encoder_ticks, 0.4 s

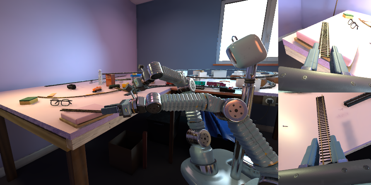R joints 1 -1 23 82 -75 98 -103, 436 -404 991, 26 -78 -57, -95 -32 0, 28. L joints -70 47 -49 67 42 10 153, 643 -222 949, 84 -51 -17, -52 -85 -1, 28. Torso joints 236. Camera 756 407 1162, -40 -89 -21, -91 41 -1
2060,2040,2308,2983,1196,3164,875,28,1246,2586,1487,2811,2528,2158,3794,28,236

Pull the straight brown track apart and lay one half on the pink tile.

2060,2039,2308,2983,1195,3164,875,0,1245,2585,1486,2812,2528,2159,3794,46,236
